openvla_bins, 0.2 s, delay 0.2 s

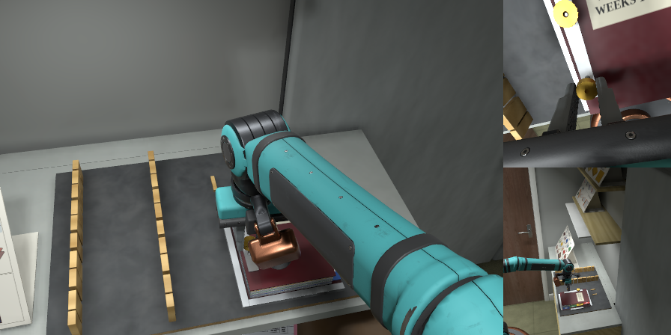R -3 126 841, -5 71 71, 98 -9 16, 23. Base. Camera 1572, 5 -70 -71

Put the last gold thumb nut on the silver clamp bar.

128 131 130 128 128 128 31 128 128 128
